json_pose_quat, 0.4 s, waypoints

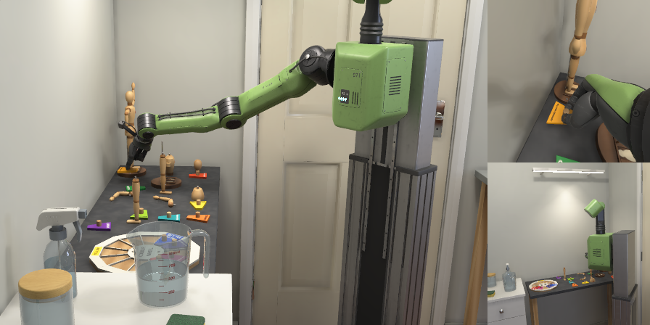R 401 -753 66, 28 -31 -91, -73 -69 2, 1, tips 15 34 124, 16 58 125, 6 43 69, -10 40 61. Base. Camera 1508 1060 651, -65 -71 -26, -74 67 2
{"arm": {"position": [0.401, -0.753, 0.066], "rotation": [0.092, 0.898, -0.384, 0.193], "gripper": 0.001, "thumb": [0.015, 0.034, 0.124], "index": [0.016, 0.058, 0.125], "middle": [0.006, 0.043, 0.069], "ring": [-0.010, 0.040, 0.061]}, "base": [0.000, 0.000, 0.000]}

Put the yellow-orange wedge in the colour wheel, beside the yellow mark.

{"arm": {"position": [0.393, -0.720, 0.108], "rotation": [0.118, 0.859, -0.463, 0.181], "thumb": [0.016, 0.046, 0.120], "index": [0.018, 0.046, 0.121], "middle": [0.007, 0.044, 0.065], "ring": [-0.010, 0.041, 0.058]}}
